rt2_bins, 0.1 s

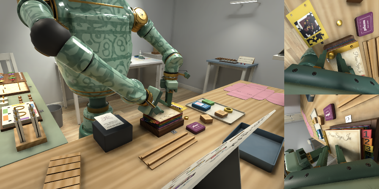R 393 134 896, -1 84 -54, -1 -54 -84, 25. L 360 206 891, -1 1 -100, 80 -60 -1, 33. Base. Camera 834 -365 1212, -71 60 -36, 64 77 3

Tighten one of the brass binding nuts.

0 128 128 128 128 128 128 195 128 128 128 128 128 123 179 128 128 128
